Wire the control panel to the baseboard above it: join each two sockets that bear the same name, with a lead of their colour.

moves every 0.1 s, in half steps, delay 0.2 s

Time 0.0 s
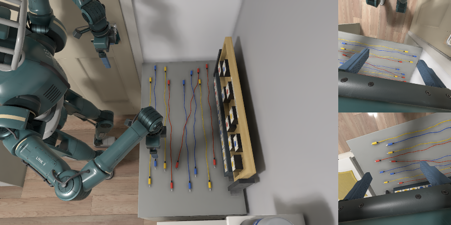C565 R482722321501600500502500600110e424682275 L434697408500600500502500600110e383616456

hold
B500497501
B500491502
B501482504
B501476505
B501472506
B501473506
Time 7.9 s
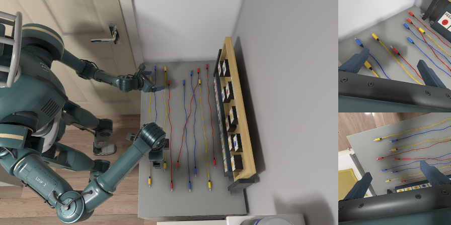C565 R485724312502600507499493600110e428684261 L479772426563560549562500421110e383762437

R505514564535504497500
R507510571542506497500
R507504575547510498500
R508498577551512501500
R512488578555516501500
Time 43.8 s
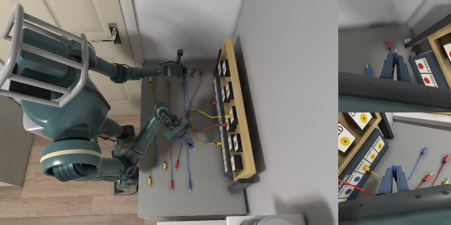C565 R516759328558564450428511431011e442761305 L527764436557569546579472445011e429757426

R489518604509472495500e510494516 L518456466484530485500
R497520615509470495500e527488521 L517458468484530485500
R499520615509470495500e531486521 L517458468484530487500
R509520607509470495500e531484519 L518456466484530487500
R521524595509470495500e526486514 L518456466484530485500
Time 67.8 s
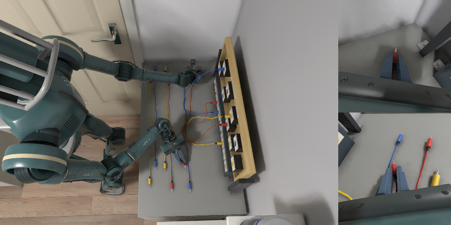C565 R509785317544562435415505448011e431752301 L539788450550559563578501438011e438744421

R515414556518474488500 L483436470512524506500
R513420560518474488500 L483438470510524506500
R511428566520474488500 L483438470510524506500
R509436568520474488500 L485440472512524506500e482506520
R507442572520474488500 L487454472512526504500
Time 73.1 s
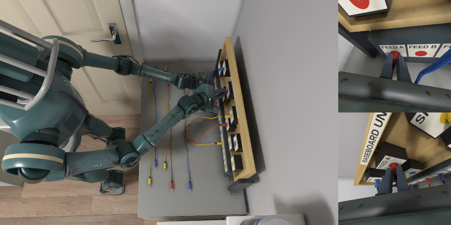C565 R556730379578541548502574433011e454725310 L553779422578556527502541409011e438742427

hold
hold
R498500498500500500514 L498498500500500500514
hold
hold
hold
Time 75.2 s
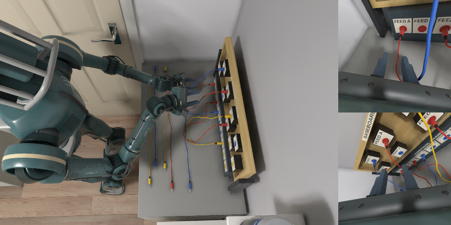C565 R526728372581545537493570429034e441744303 L528776421577554535516537408031e418752435

R495556424480530514500 L484504506490464492500
R493556424480530514500 L484502506492464492500
R493556424480530514500 L486500504492466492500
R493556424480530514500 L484502504490466492500e509508456
R491554424480530512500 L484504506490464494500
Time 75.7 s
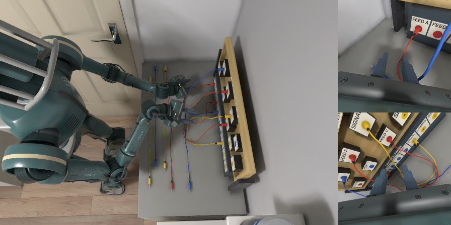C565 R522742352581559504465554423034e437748300 L523776422566553554547527416031e419755425

R491552424480530512500 L482504504492466494500
R491552426480530514500 L484502504492466492500
R489552426480528514500 L484502504490466492500
R489552424480528514500 L484502504490466492500
R489552424482530514500 L482504504492464492500
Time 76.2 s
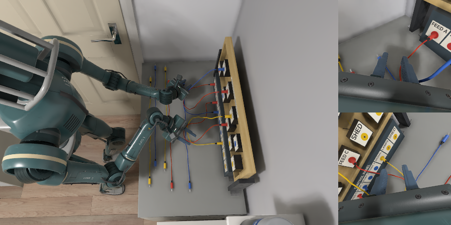C565 R519756331570566471438534429034e435750296 L519777423550554568573516434031e422756414

R489550426482530512500 L482504504492464494500
R487550428480530512500 L484508502490466494500
R487550428480530514500 L486516502490466492500
R489550434482528512500 L490524502492468492500
R491552444484524510500 L496530502494476494500
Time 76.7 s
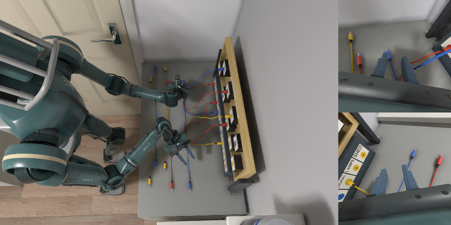C565 R516770311550565442418514445034e434751293 L514778424529557576592506461031e427754406

R493548462488516508500 L498524500496486496500
R496540484494508504500 L498512500498494500500
R498526498498504502500
R500512502
hold
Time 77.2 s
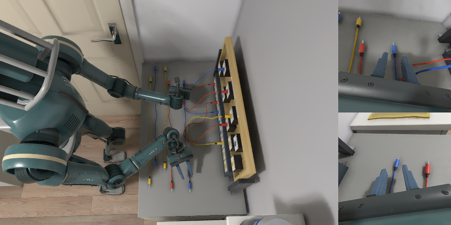C565 R514783298532560426408500460034e435750294 L512784424517560578598500479031e431752402

hold
hold
R504502490 L504504510
R508506478 L506508522
R513514464 L509514536
R515518458 L509520544
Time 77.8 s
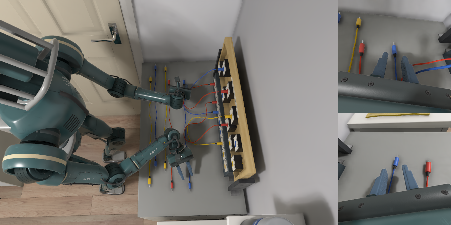C565 R514785297531560426408500461034e436750295 L513785425517560578598500479031e431752402

R513520466 L507524534
R506522482 L504524518
R502518492 L502518508
R502514496502500500466 L502512504500500498469
R502508500 L500508500
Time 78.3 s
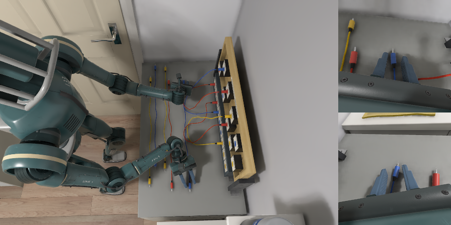C565 R517789289531560426408500461034e436750291 L515790433517560578598500479031e432751406

R502504504 L500504498
L502504496
R502504506 L502504496
hold
hold
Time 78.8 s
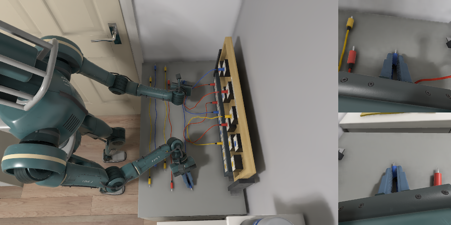C565 R517791289531560426408500461012e436749291 L515791434517560578598499479011e432751406

hold
hold
R502490510502496498500 L502492492498504502500
R506472518504492498500 L506476484498510502500
R509442530506486496500 L511448472500518500500
R509422544510480494500 L513428462500524500500
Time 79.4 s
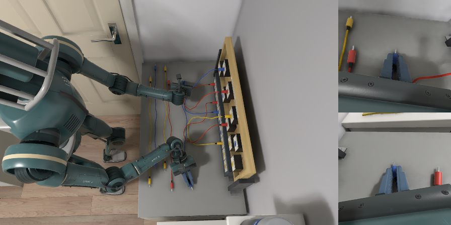C565 R518790290533560428409501459011e436750291 L515790432519560578597500477011e432751406

R511412552512476492500 L515416456500530500500
R509412556512476492500e502498502 L513412456502532500500
R503424562512474490500 L509414456502532500500
R493442570512474490500 L499422460500532500500
R479466578512472490500 L473446467500534500500
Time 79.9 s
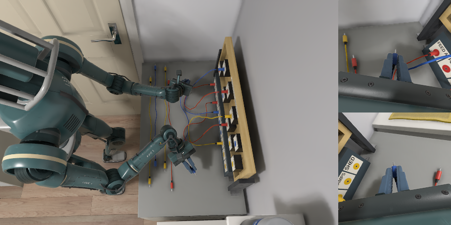C565 R520768304550565443419512442011e436750289 L518769422538560570588500453011e428753407

R466486587514470490500 L451472473500534500500
R456502595516470490500 L455484465500534500500e446526521
R452514599516468490500 L473484451500534500500e462516509
R458520593516468490500 L497482436500534500500e488506500
R468522587516468490500 L519480424500536500500e510498490
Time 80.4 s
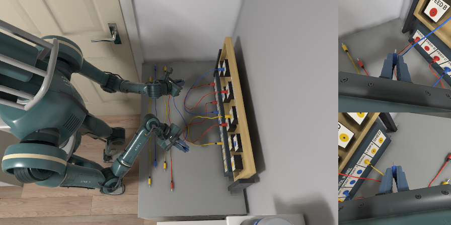C565 R512763327569565468440527425011e430754291 L510758412559560554568499427011e419758413

R491524574516468490500 L533478425500536500500
R519526558514470490500 L539480431500536500500
R551530537514470490500 L551484445500536500500
R578532523516468490500 L563488461500536500500
R596534512516468490500 L576494477500536500500
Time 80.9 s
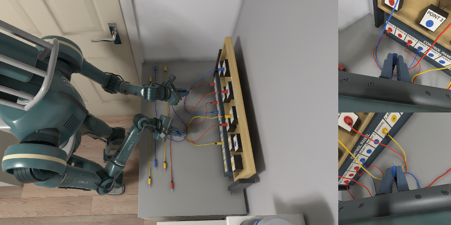C565 R510769347580560499467543416011e423758290 L517752393573560532540500408011e421757411

R604532506516470490500 L584498490500534500500
R600528502514474492500 L584500498498530500500e540468515
R594522500512478492500 L578500501498524500500e538468509
R582514500508484494500 L568500503500518500500e538470503
R566506499504490496500 L556500503500510500500
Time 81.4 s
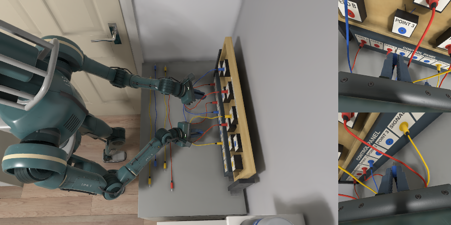C565 R535778350580552529494556417011e434751284 L538751388579560508511500401011e432750415

R548500499 L540500503
R530498499500498498500 L524500502500502500500
R514498498 L510500502
hold
L500500500
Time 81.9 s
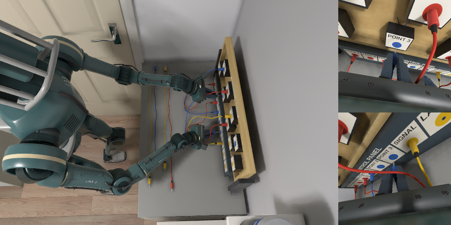C565 R549779350579549536501558419011e444742288 L550751388580560503503500400011e440743414

hold
hold
hold
hold
hold
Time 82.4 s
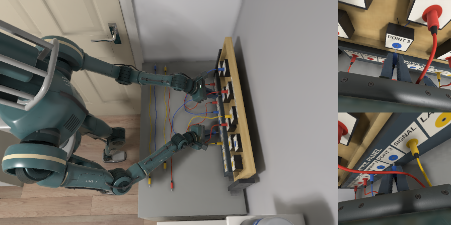C565 R549779350579549536501558419011e444742288 L550751388580560503503500400011e440743414

hold
R504500498 L504502500500502500500
R508500496502498500500 L508502500
R510500496 L510502500500502500500
R510500498 L510500500
R510500500 L510500500
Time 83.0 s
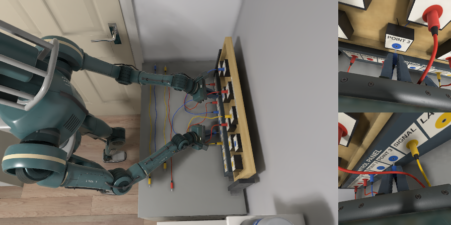C565 R550779350579549537502559419011e445741288 L551751388580560502502500400011e441743414

R510500500 L512498500
R512500500 L512500500
R510498500 L510500500
R508498498 L506500500
hold
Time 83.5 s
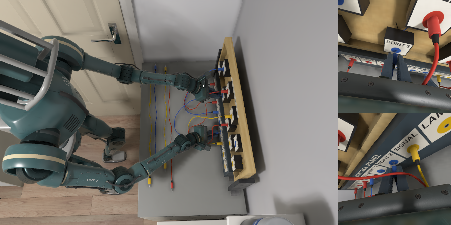C565 R552779350579549537502559419011e447739289 L553751388580560501502500400011e443741414

hold
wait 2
R512498498 L510500500
R518496496 L516498502
R520494496 L520498502
R522494496 L520496502
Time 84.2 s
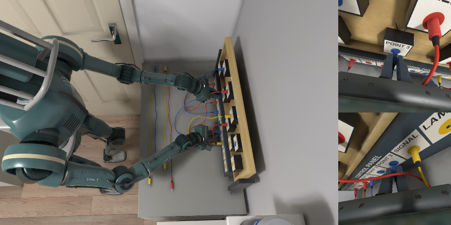C565 R553779350579549538502559419011e448738290 L554751388580561501502500400011e443740413

R526494496 L524496502
R528492495 L524496502
R526492495
L524494502
hold
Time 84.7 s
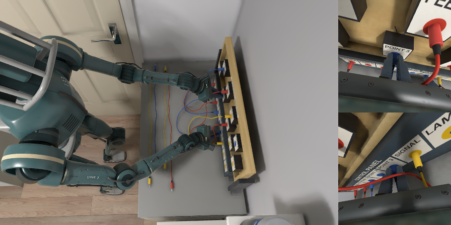C565 R555779350578550538501559419011e450735292 L556751388578562501502500400011e445738412

L522496502
R516494496 L514496502
R506496496 L506498502
R502496496 L502498502
R500498498 L498500502
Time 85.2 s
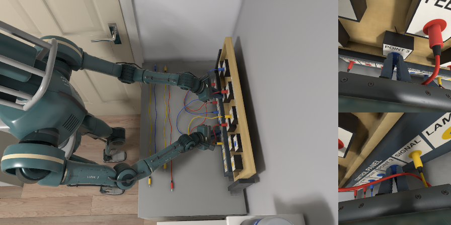C565 R555779350578550538501559419011e450735291 L556751388578562501502500400011e445738413

R498498498
hold
hold
R498498498500502500514 L498500500500500500514
hold
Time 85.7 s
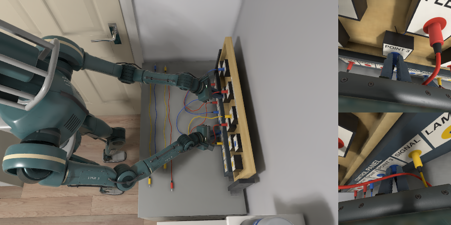C565 R555779350579549537502559419011e449736291 L556751388580560501502500400011e444739413

R498498498
L500500500
R498500500 L498500500
R482496498 L482492500
R462492493 L462488499
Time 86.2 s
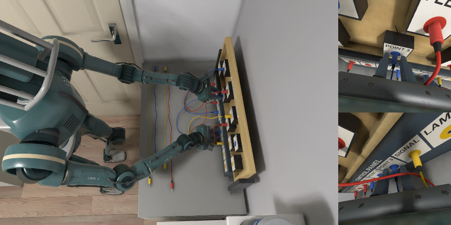C565 R555779350579549537501559419025e449737291 L556751388580561501502500400025e444739414

R434490489 L434486497e462536515
R412488490498500500516e437554449 L412488498500498500506e448546517
R402492492496504502500 L402490500500492500500e442546517
R402496494492510504500 L400494506500486500500e442542511
R408500494486518506500 L406500510500476500500
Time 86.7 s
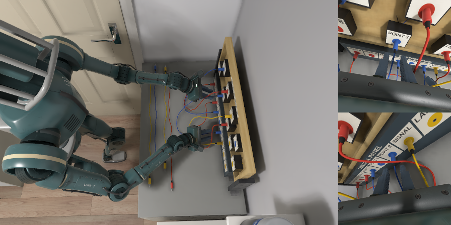C565 R541777348579549536501559419028e439746281 L542749388580560501502500400029e436746417

R416502494482524508500 L414504518500468500500
R418502496480528510500 L425510529500462500500
R420502494478530510500 L439518543500460500500
R424500489478532510500 L451528557500460500500
R426502481478532510500 L459534567500462500500e462518499
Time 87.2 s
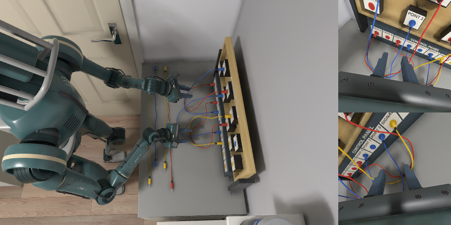C565 R517776346581557515483547413041e425756281 L518749392577560520525500403031e422756417

R433504471476530510500 L465538573500462500500
R439506459476530510500 L465538573500462500500
R447508449478530510500 L465540573500460500500
R451510441478530512500 L465540573500460500500
R453508437478530512500 L465538571500462502500
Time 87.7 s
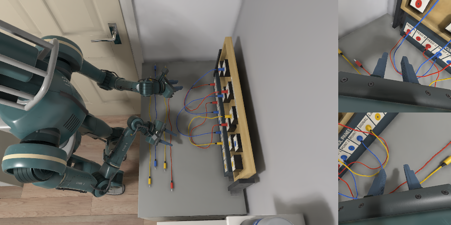C565 R498777339575563480455527415041e417760289 L506758410565560546558499418031e412760418

R453508437478530510500e472510513 L465538571500462500500
R457514443478528508500e460512521 L463538571500462500500
R465522455482524508500e464510523 L463538571500462500500
R480528474488516506500e478506516 L463538571500462500500
R494530492 L463540567500462502500
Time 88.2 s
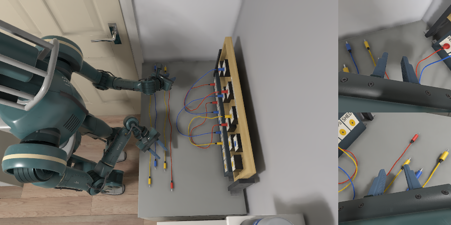C565 R484780322558561446430504429041e408763292 L495770432542560568585499448031e405762420

R500520500498502500500 L467542559500466500500
L473542547502472500500
L483540528502482500500
L496534508500492500500
L500520500
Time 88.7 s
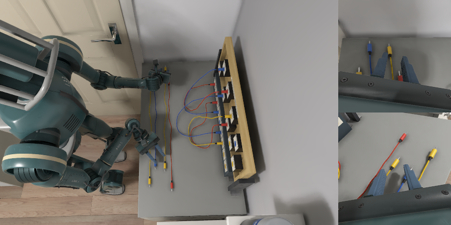C565 R482785319554560441426500433041e407764293 L487780447521560577597499474031e404762420

hold
hold
hold
hold
R506502494e496500502 L502504510
R512506488e492502504 L504510522
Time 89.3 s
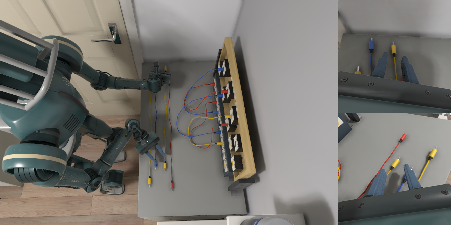C565 R482785319554560441426500432041e407764293 L486785448518560578598499478031e403763419

R520512480e492502504 L507516536
R527514472e498502496 L509518542
R524516474 L507522532
R516518482 L504522518
R508514490 L502518506
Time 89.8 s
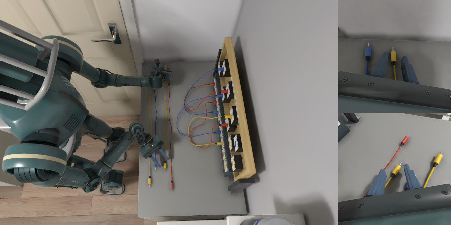C565 R487787314554560441426500433041e406764293 L488788456518560578598500478031e404762422

R504510496 L500512502
R498506498 L500506500
R492502500
R494506500
R498510500500500502460 L500504500498500500469
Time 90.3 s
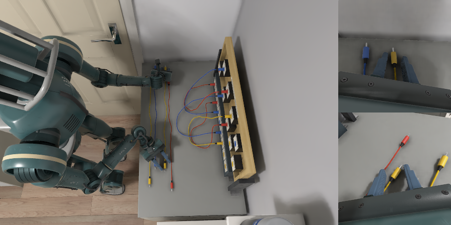C565 R488790312554560441426500432041e406764292 L488791457518560578598499478031e404762423

R500508504
R500502508 L502504498
R502502510 L504504496500500500500
R502502508
L500504498
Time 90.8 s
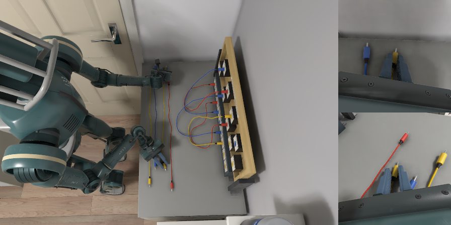C565 R487791313554560441426500432014e406764292 L488791457518560578598500478011e404762423

hold
R500502500
hold
L502502496
R502498502 L504494488496502500500
R504492504502496498500 L508482474494506498500
R508480510504492498500 L517460454494512494500
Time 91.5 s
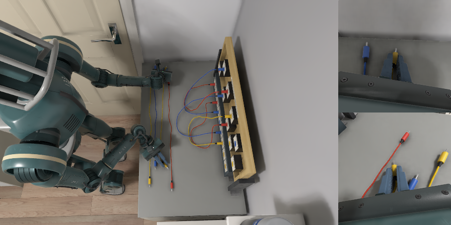C565 R488791314554560441426500432011e406764293 L489791456518560578598500478011e404762423

R512470514504490498500 L523442436492516492500
R518458520504488498500 L527432425490518492500e510502474
R522452522506484496500 L528432419488520492500
R524450522508482496500 L528440415488522490500
R526452520506482496500 L526448408488522490500
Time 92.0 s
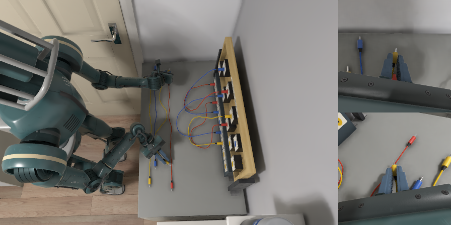C565 R490785317559561447431503427011e407764292 L493780443530564571594492467011e405762419

R532458517506480496500 L526458402486524490500
R536468511508480496500 L526468396486524490500
R538480503508480496500 L524476392486526488500
R542488497508480496500 L524480388484526488500
R546498491508480496500 L524482388484526488500e503500458
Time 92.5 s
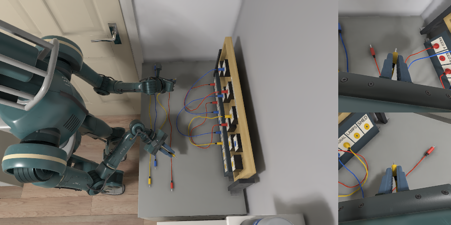C565 R498773322569562462446510417011e412762290 L500766417550568554584479450011e409762411

R550504485508480496500 L524482386484526488500
R550510481508480496500 L522484386484526488500
R552510479508480496500 L520482388484528488500
R552512479508480496500 L520480388486528488500
R552512481508480496500 L522480386486526488500e518492478
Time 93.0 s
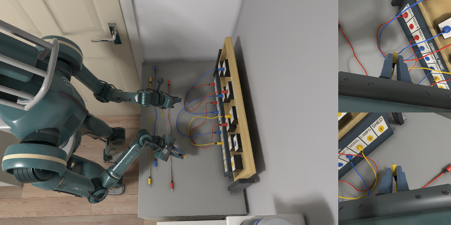C565 R511773319576562481462518409011e416760281 L507761387568567530566462435011e411762400

R550512481508480496500 L520482386484526488500e526488488
R550510479508480496500 L520482388484526488500
R550510479508478496500 L520480388484528488500e528486489
R550512481508478496500 L522480388484528488500e536482493
R548512483508482496500 L532484405484526490500
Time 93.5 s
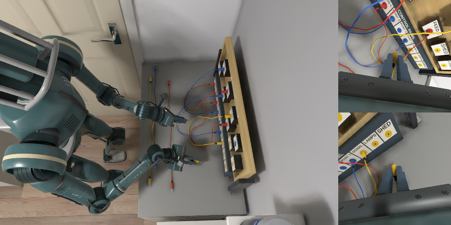C565 R525776314580560500481526405011e421756271 L513756356580560503544446428011e416759395

R548508485508484498500 L548486421484526490500
R544506487506486498500 L567490443486526488500
R542504491504488498500 L587496466486526488500
R538504495502492498500e528484507 L594500484488522490500
R534500499 L594500494490518492500
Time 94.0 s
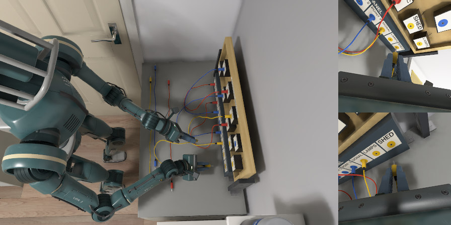C565 R539779309580557518498533406011e428749264 L524751331583550475519433428011e427753392

R528500501500498500500 L582498500492512494500
R524500500 L566498505494508496500
R514502502502498500500 L546500507
R508500502 L530502507
L514500502
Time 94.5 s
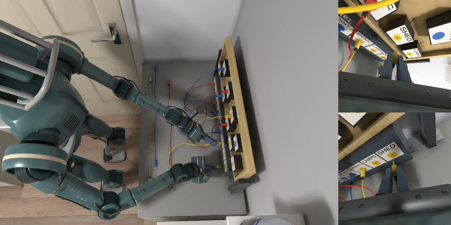C565 R548779308579557522502534406011e435745266 L546751328581541458503426433011e441742394

hold
hold
R504498498 L502500500500502500500
R508498498 L506502500
R510498500 L510500500
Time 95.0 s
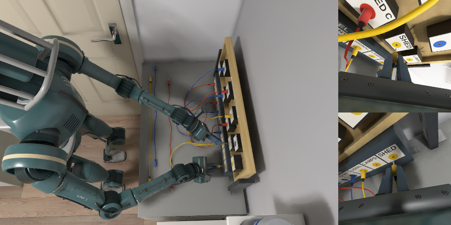C565 R549779308579556523503535406011e436745266 L550751329581541458503426433011e444739394

R508500500 L510500500
R508500500 L510500500
R510500500 L510500500
R512500500 L512500500
R510500500498500500500 L510500502
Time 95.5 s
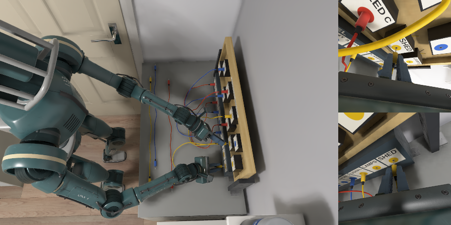C565 R552779308579556523503535406011e438743268 L553751329581541457502426433011e446736393

R508498500 L506500502
L506498502500500498500
hold
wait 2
R512496500 L510498502
R518496498 L518498504
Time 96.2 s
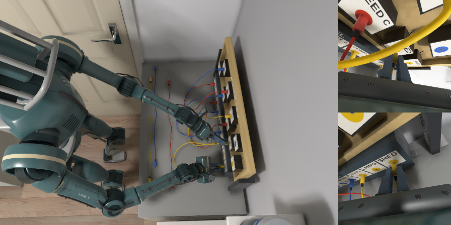C565 R552779308579557523503534406011e439742268 L554751329580541457502426433011e447735393

R522494498 L522498504
R522492498 L522496506
R526492498 L526496506
R530492499 L528496507
R530492499 L524496506
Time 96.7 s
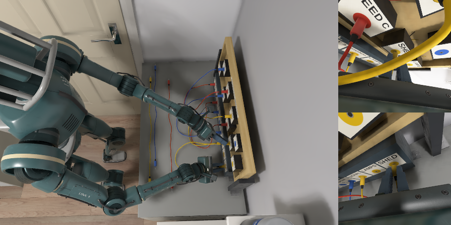C565 R554779308578559523502534406011e441740269 L556751329579542456502426433011e449733393

L524496506
R524492498
R522492498 L522496506
R514494498 L514498506
R506494498 L506498504
